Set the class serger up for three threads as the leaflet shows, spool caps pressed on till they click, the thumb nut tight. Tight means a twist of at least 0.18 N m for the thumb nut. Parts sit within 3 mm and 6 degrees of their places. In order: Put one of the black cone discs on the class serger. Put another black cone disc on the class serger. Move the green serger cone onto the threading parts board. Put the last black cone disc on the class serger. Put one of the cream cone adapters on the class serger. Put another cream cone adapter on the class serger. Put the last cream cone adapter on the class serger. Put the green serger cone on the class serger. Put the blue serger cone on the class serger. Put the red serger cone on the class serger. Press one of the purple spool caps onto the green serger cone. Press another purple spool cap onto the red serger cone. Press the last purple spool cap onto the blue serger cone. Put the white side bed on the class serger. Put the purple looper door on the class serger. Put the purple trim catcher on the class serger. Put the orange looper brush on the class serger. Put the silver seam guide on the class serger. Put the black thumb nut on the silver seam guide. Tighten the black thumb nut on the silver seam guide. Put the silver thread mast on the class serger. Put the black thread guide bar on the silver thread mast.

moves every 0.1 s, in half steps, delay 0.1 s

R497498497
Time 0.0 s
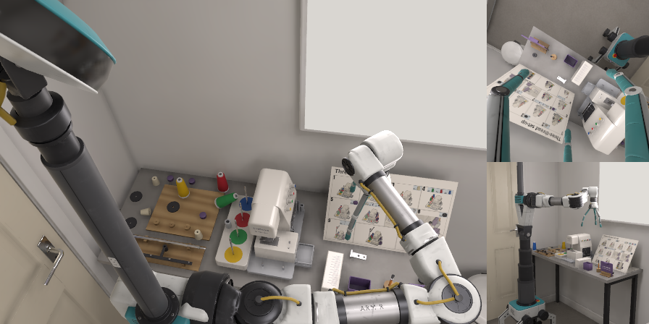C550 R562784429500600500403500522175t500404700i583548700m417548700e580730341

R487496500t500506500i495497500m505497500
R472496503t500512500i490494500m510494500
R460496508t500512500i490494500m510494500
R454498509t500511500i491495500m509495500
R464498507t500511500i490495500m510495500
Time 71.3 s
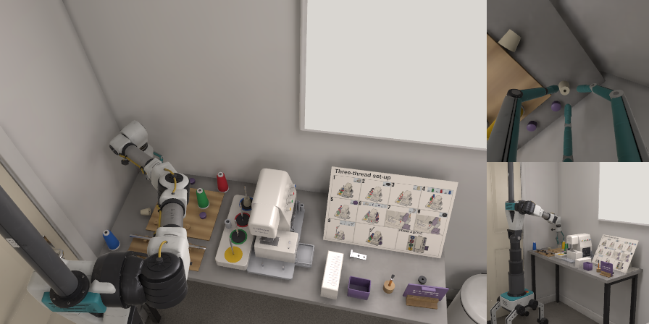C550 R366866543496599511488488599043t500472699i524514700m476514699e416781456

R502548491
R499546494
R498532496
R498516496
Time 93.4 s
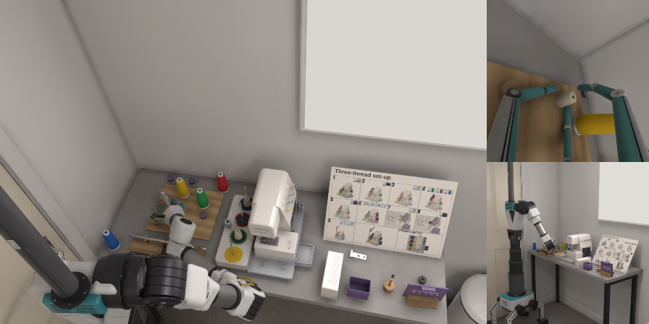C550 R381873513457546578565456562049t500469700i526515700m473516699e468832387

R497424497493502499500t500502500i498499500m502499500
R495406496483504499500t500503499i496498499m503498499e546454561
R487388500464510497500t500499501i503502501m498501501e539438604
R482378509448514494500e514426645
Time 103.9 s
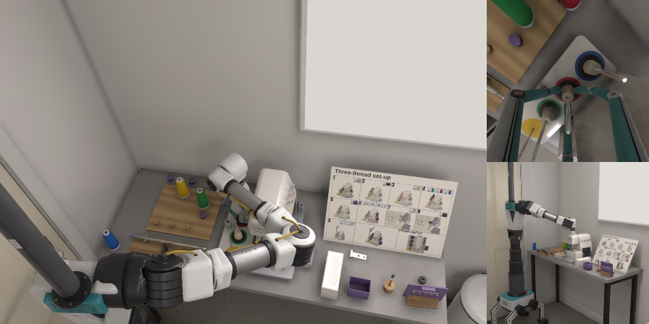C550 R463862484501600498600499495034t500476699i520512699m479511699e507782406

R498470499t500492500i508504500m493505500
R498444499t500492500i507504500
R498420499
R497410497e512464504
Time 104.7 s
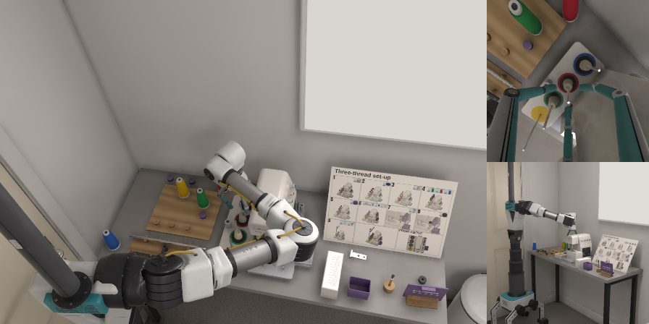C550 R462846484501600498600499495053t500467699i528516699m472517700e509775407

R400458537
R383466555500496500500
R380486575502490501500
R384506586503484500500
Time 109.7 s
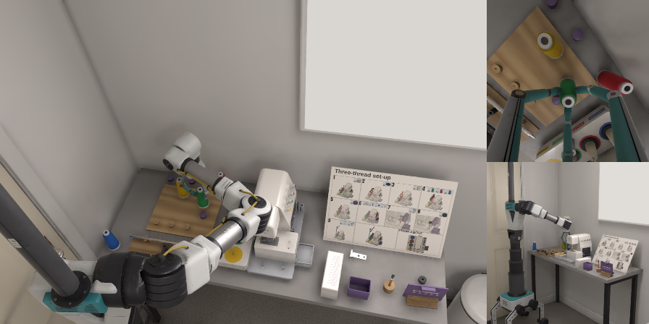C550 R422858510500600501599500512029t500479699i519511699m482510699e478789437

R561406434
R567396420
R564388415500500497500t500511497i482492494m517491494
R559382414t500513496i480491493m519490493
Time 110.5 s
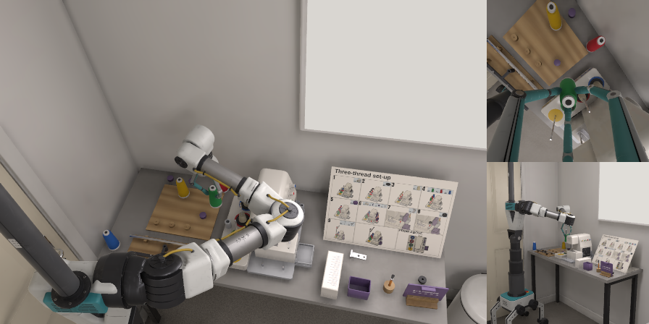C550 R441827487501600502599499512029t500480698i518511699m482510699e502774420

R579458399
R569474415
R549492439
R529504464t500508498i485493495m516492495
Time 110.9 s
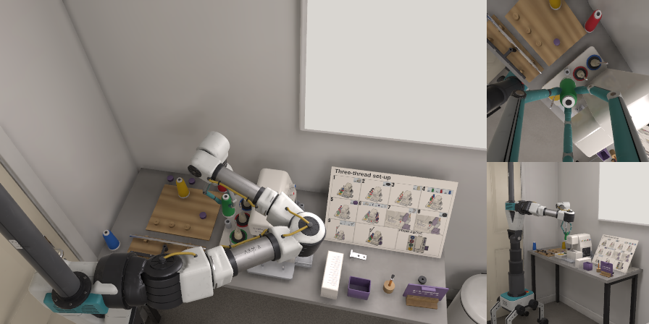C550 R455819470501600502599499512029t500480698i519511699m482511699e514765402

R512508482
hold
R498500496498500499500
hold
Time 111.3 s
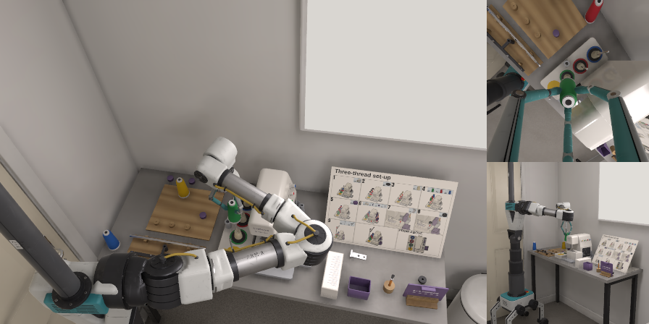C550 R459820465501600501599499512029t500480699i519511699m482511699e516763396

R497498497
hold
R498510499
R497530497
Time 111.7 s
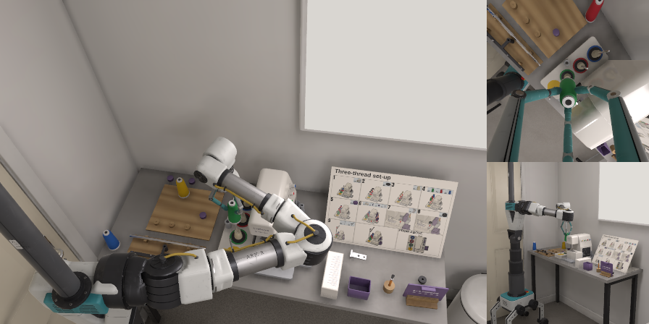C550 R459820465501600501599498512029t500480699i519511699m482511699e516763397

R497556497498500499500
R497578497
R497594497500500497500
R497602497
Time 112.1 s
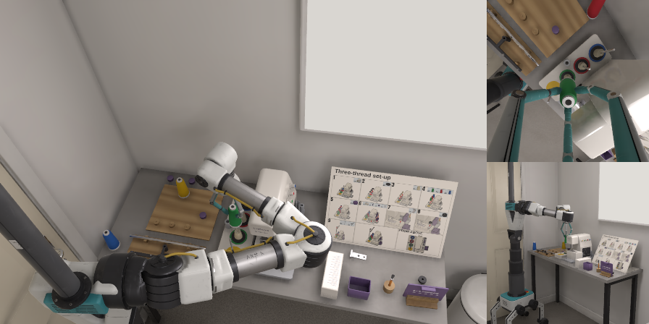C550 R459828465502600500599498512029t500480699i519511699m482511699e516766396

R497596497i484494495m516493494
R497582497
R498564499
R498546499
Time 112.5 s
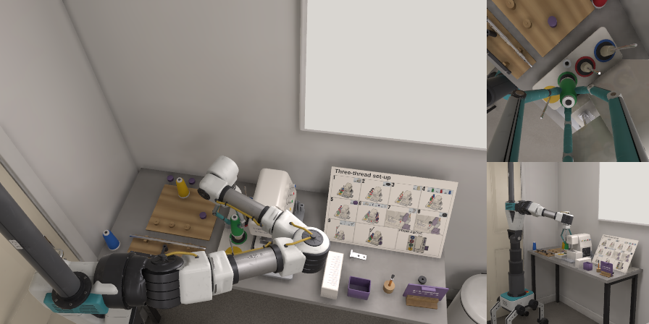C550 R459844465503600500599497512029t500480699i518511699m482511699e515771395

R497530497
hold
hold
R498500499
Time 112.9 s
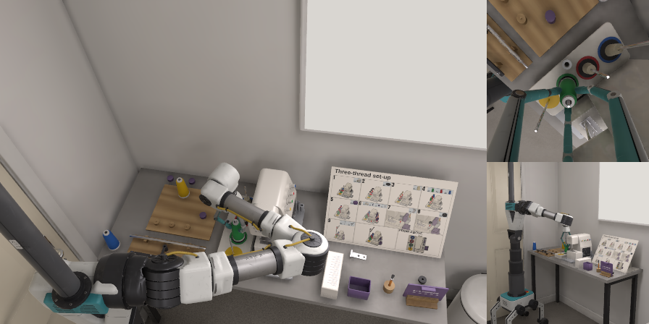C550 R459851465503600500599497512029t500480699i518512699m482511699e515774395

R498498499
hold
Rt500506498i488495496m513495496
Rt500502500i496498499m504498499
R498496499t500499500i501500500m499500500
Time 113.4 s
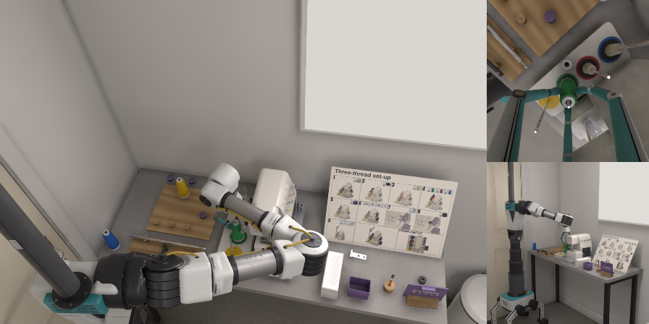C550 R459851465503600500599497512029t500480698i518512699m482511699e515774395

Rt500499500i501501500m499500500
Rt500498500i501501500m499501500
Rt500498500i502501500m498501500
Rt500494500i504503500m495503500
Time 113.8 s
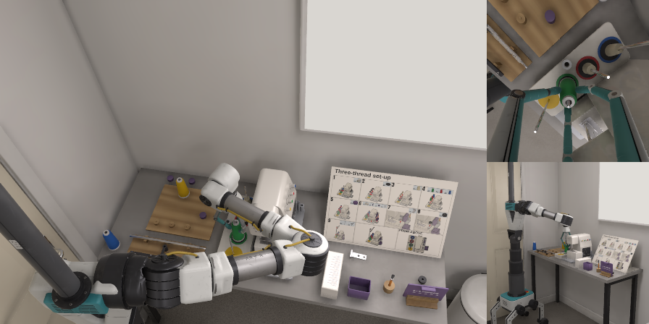C550 R459851465503600500599497512034t500477699i521513699m480512700e515774395

Rt500494500i505502500
hold
R497488497t500496501i503501500m497502500
R497468497t500496501i504502500m496502500
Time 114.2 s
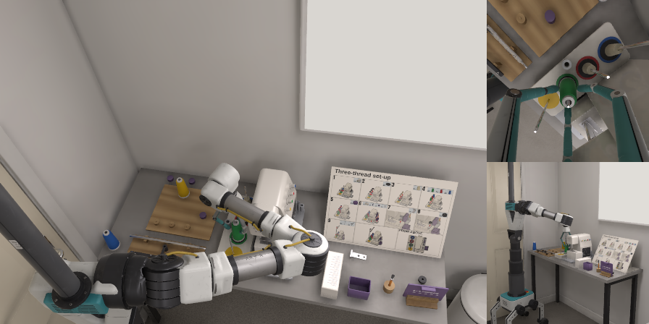C550 R459851465503600500599497512046t500471699i526515699m475515700e515774395

R496446499
R494432498500496500500t500498500i502501500
R478432498500488500500
R447442496499476502500e493490528
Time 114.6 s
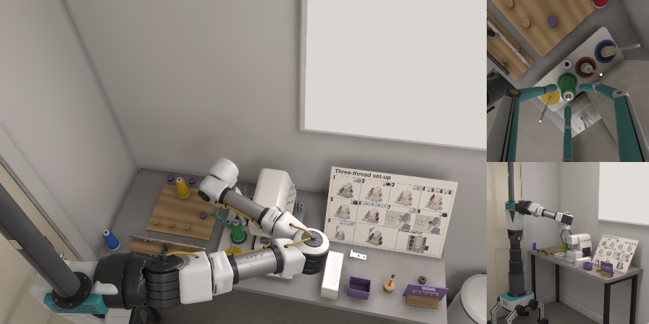C550 R458843465503600500599497513053t500467700i529517699m471516700e515771395

R411456495499460502500
R380472495499442504500
R360486495499430504500
R357494495501422506500
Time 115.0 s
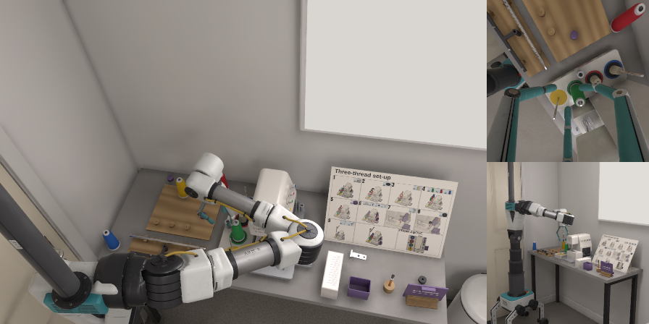C550 R444836465501600501593499536054t500467700i529517699m471516700e512772403

R362498496502420504500
R369502497502420504500
R372504496502420504500
R376504497503420505500e435522571
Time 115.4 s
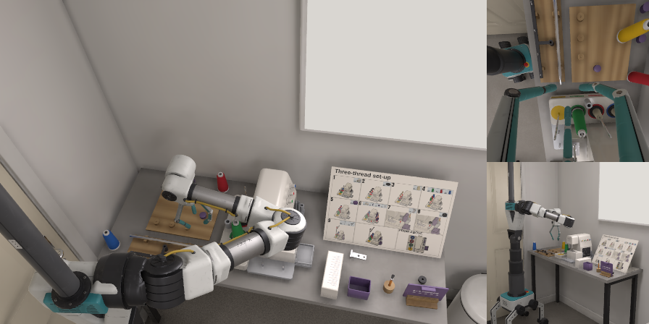C550 R421836464498600501568500574054t500467700i529517699m471516700e502779417

R380504498505420504500
R383506498505420504500
R385506499505420504500
R385506499506420505500
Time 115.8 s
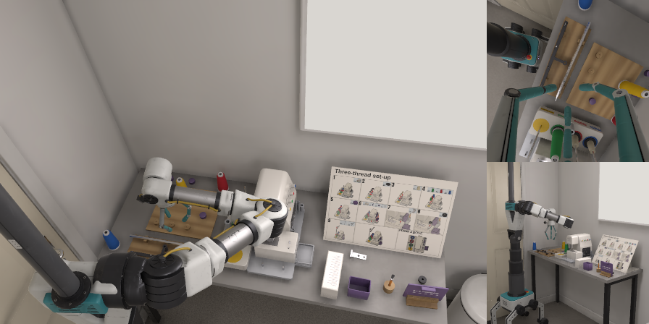C550 R402837465496600501528500596054t500467700i529517699m471516700e489783430

R385506499506420505500
R382506500506420505500
R381506501507420503500
R378506501509420505500
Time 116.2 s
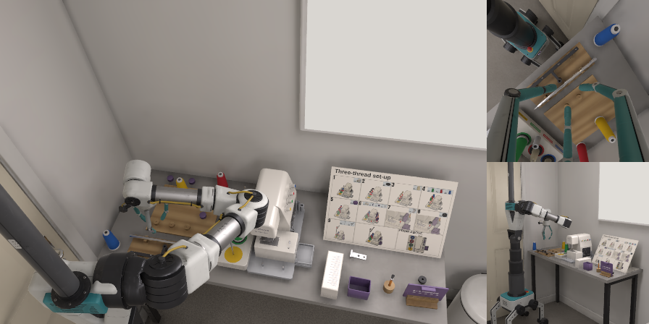C550 R382839465493600502482497598054t500467700i529517699m471516700e476786440

R377506503510420503500
R372506502510420503500
R365508504510420503500e397486545
R357510505510420503500
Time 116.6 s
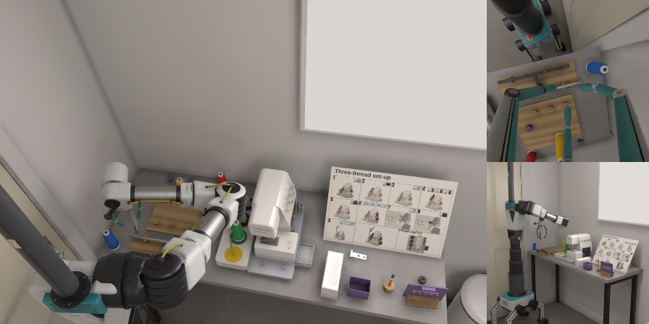C550 R362840466490599503440492580054t500467700i529517699m471516700e460786448

R357516508510424503500
R371526506510436503500
R400536506507452503500
R438544504506470502500
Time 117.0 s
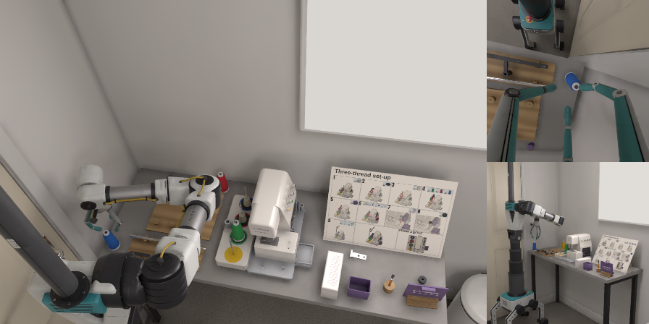C550 R339844467488599503413488548054t500467700i529517699m471516700e440784455

R470542502
R490530497502494501500
hold
hold
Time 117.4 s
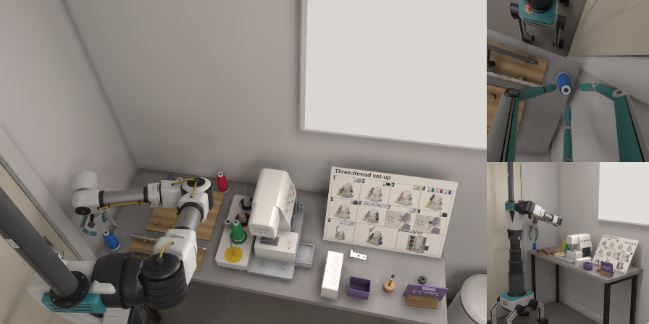C550 R334850468487599503409486539054t500467700i529517699m471516700e434786455

hold
R498498499
hold
R498510499
R501526498
R500544497
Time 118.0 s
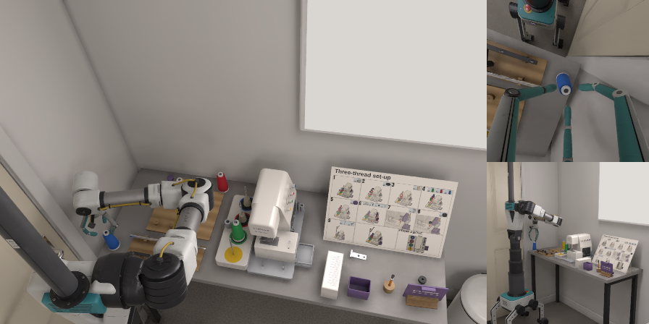C550 R334851468486599503409486539054t500467700i529517699m471516700e434786454

R498552499
R498552499
R498546499
R498532499
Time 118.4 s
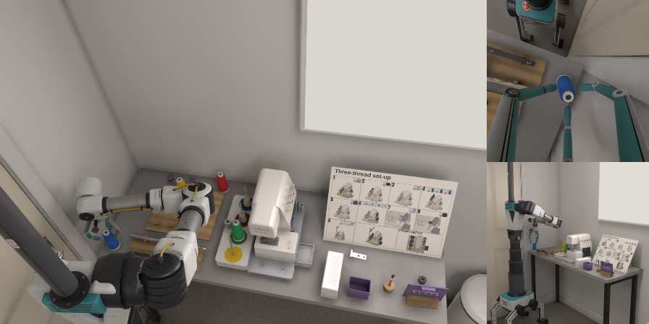C550 R334859468486599503409486539054t500467700i529517699m471516700e434790453

hold
R498506499
hold
hold
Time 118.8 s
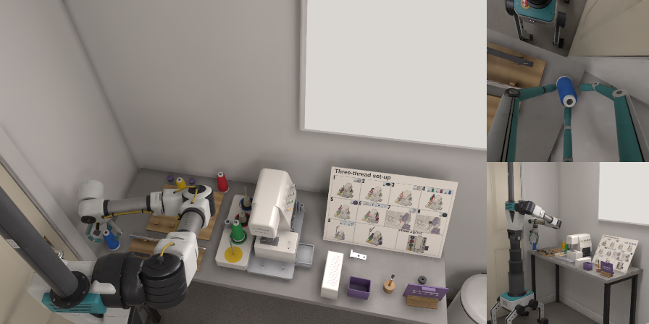C550 R334863468486599503409486539054t500467700i529517699m471516700e434792452

hold
Rt500505500i496498500m504498500
Rm505498500
Rt500505500i496498500m505497500
Rt500505500i496498500m505497500
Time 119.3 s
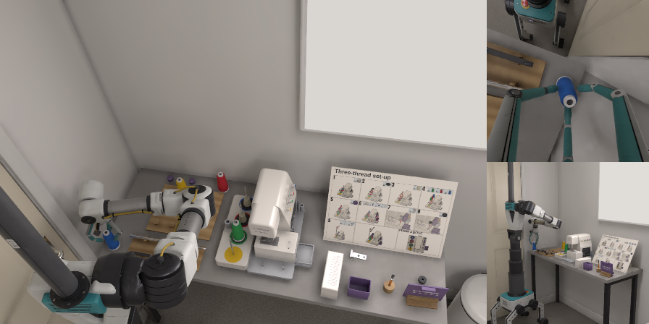C550 R334863468486599503409486539045t500471700i525515699m475515700e434792452

Rt500505500i496498500m504497500
Rt500505500i496498500m505497500
Rt500505500i496497500m505497500
Rt500505500i496497500m505498500
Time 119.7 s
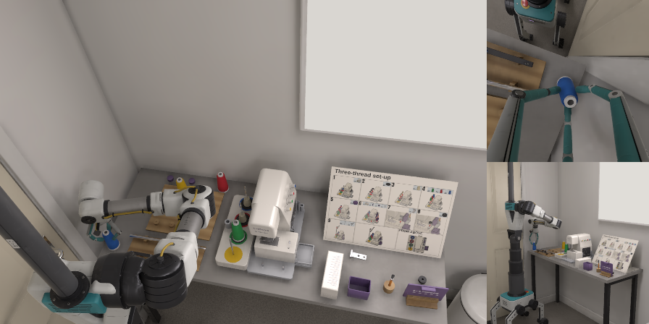C550 R334863468486599503409486539033t500477700i521513699m481511700e434792452

Rt500502499i498499499m503499499
Rt500508497i490494497m510494496
Rt500514495i482489494m518489493
Rt500517495i479487492m520487492
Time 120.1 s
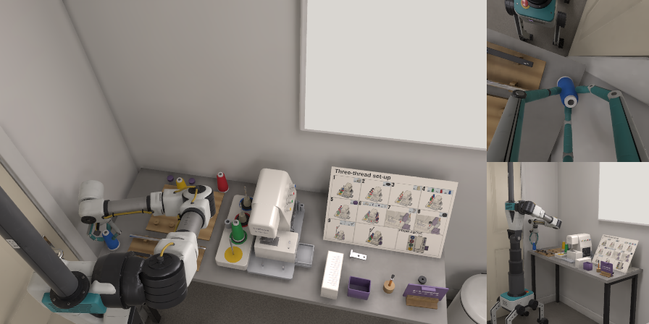C550 R334863468486599503409486539030t500479699i520512699m483510699e434792452

Rt500516495
Ri479488492
hold
hold
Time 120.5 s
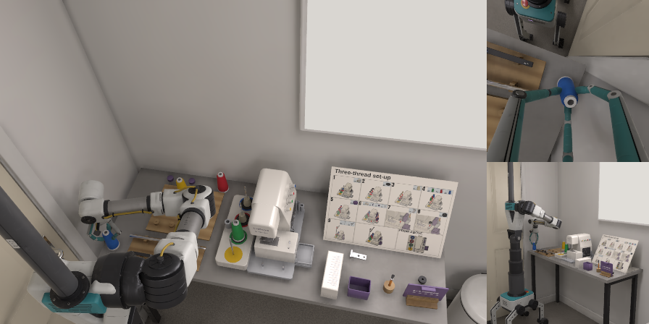C550 R334863468486599503409486539028t500480699i519512699m483510699e434792452

R501480498
R510462500500502500500
R536442509500508500500
R567432516500514500500e565464506
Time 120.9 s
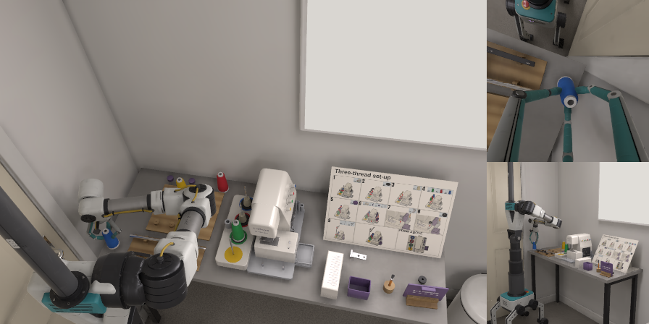C550 R335859468486599504409486540028t500480699i519512699m483510699e435791452

R601426525498522499500
R623422530500526497500
R638424532498532499500i480487492m520489492
R643426533500534497500
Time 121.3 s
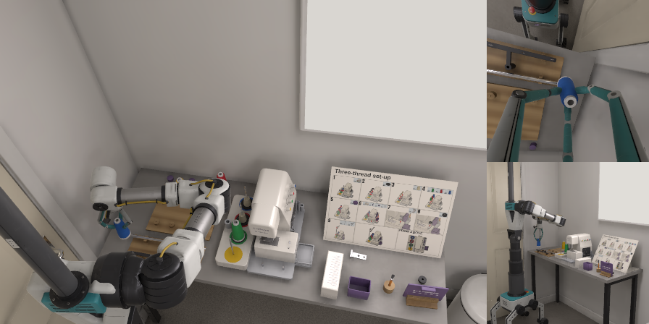C550 R351847472487599505415486551028t500480699i519512699m483510699e448785452

R646430536498538499500
R646434536497538497500
R647438537497540497500i481485492m518491493
R647440537500540497500e607454450
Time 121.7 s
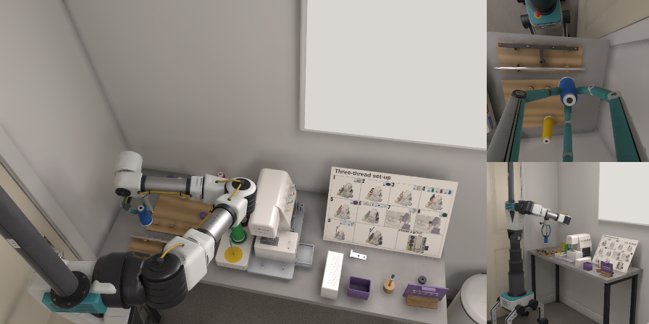C550 R376836479488599507428487568027t500480699i519513699m484509698e468780447

R649442538500540497500e604452445
R649442538500540497500
R650444537498540499500
R650446537500538500500i482484492m517491494
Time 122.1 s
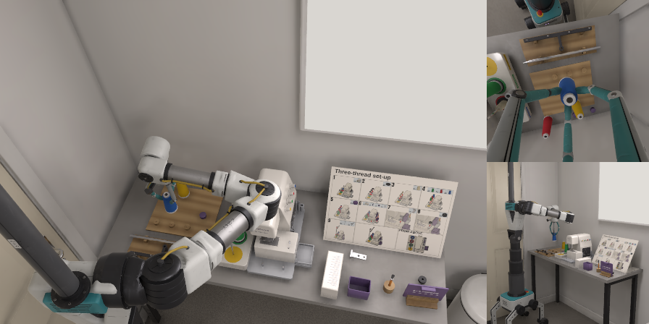C550 R401827486491599509445487582027t500480699i519512699m485509698e486772438

R653450537500536500500
R653452537501534498500
R653454537501530498500
R655456538501524498500e554464436
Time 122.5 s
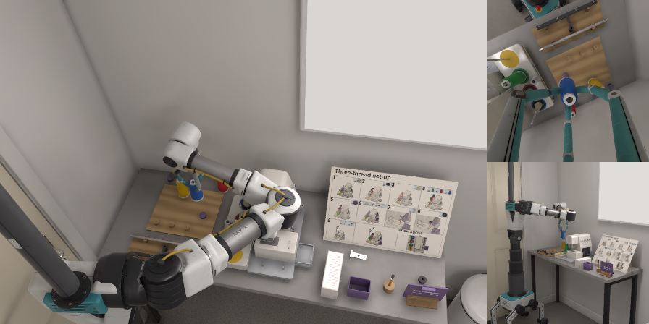C550 R427819492493599511463487592027t500480699i520512699m486509698e499766427

R656464536500516500500e549468437
R656472536e541472443
R641490532e533484450
R622508527i480485492m515490494
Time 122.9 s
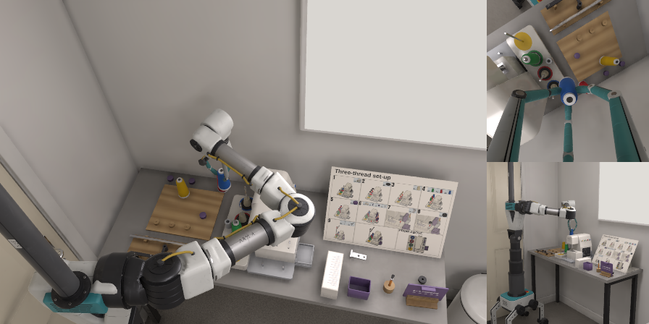C550 R453814499493599511472487595027t500480699i520511699m486509698e507761417

R583526518
R548536508
R519530502
hold
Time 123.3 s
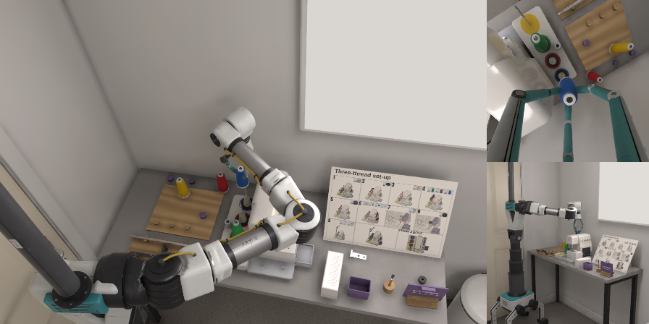C550 R467818502493599511471487595027t500480699i520512699m485509698e510761412

hold
R497498497501500498500
hold
hold
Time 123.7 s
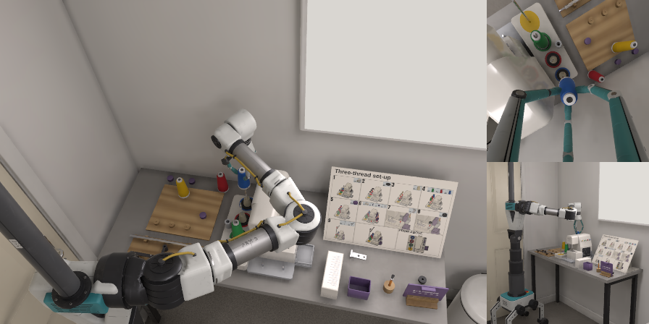C550 R468820502494599512471487595027t500480699i520512699m485509698e510761411

R499518502493500499500
R499542504486500499500
R499570507483500499500i480484492m514490495
R499588504486500499500
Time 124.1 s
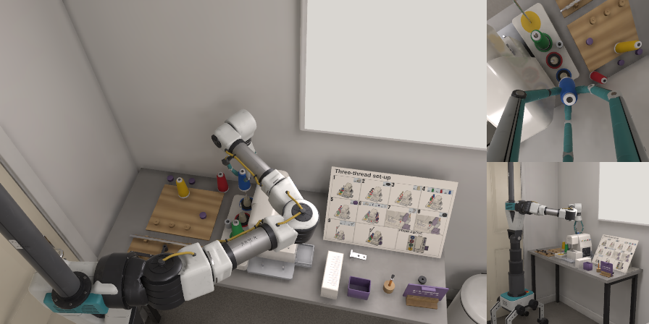C550 R468824502494600507472492595027t500480699i520511699m485509698e509762413

R499598502
R498600499
R497590497e495528496
R500574497
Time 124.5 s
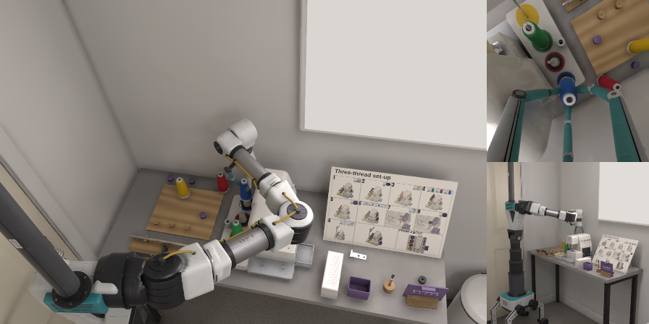C550 R468840503494600502471497596027t500480699i520511699m485509698e506768416

R497552497
R498538496
R498520499
Rt501516495i480484491m513491495
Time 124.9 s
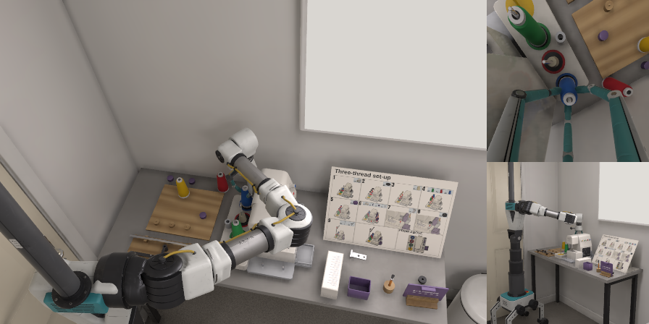C550 R468850503494600502471496596027t500480699i520511699m485509698e506771415

hold
R497500497
hold
Rt501511497i486488494m506495498
Rt500505499i493494498m503497500
R497498497t500501500i500500501m501500500
Rt500499500i501500500m500501500
Rt500499500i501500500m499501500
R498498499t500498499i501500499m498501499
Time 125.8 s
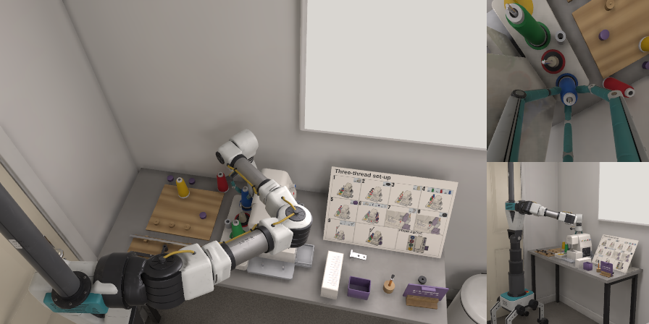C550 R468850503495600502471496596031t500478699i522513699m484510699e506772415

Rt500498500i502501500m498501500
Rt500494500i506503500m492504500
hold
Rt500496500i502501500
Rm498501500
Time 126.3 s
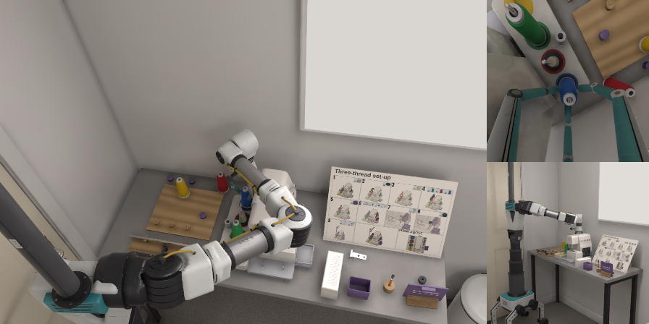C550 R468851503494600502471496596044t500472699i527515699m477514699e506772415

R497496497
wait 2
R497474497t500496500i503502500m496502500
R497452497
R497434497i502501500
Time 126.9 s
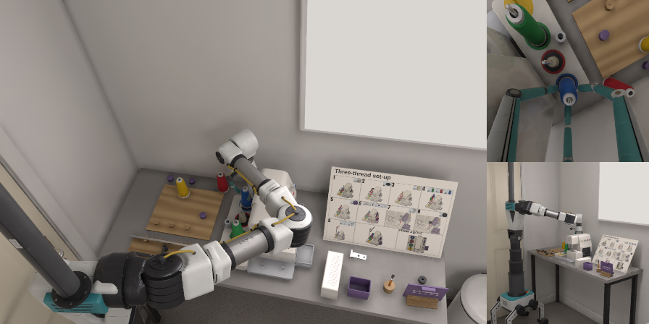C550 R468850502494600502471496596048t500470699i527515699m474515699e506771415

R493432502
R477436515500504500500
R456444532501510498500
R425456555504526495500
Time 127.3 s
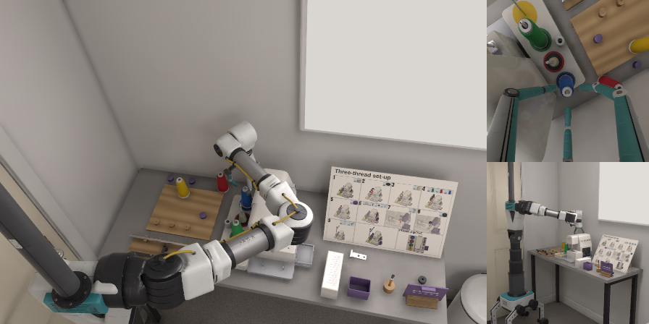C550 R467840503494600503472496596054t500467699i529517699m471517699e506768416

R400474576508542493500e437506580
R387504591511556493500
R389532598512564494500
R407556592514558496500
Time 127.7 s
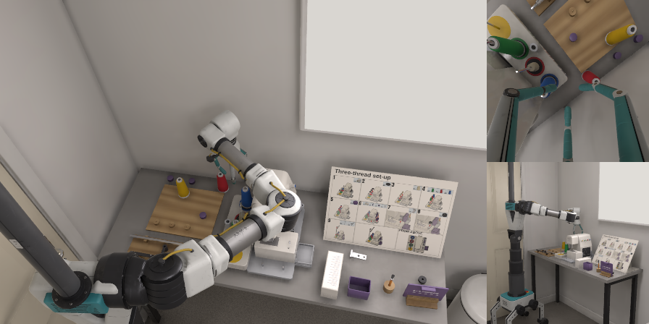C550 R454835515498600506491494599054t500467699i529517699m471517699e497769428

R429568579513548497500
R457568553510530498500
R479558529
R492538509506506499500
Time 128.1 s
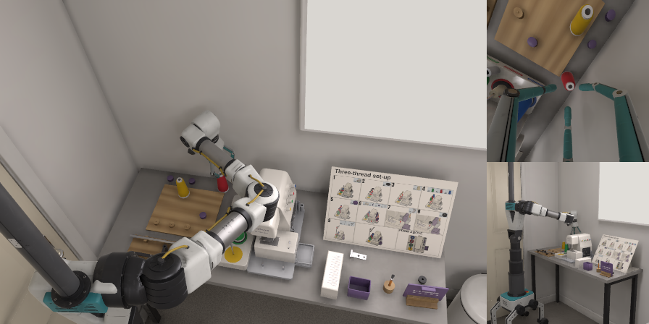C550 R441845529503599512520488597054t500467699i529517699m471517699e483775439

R497518500503502500500
hold
hold
hold
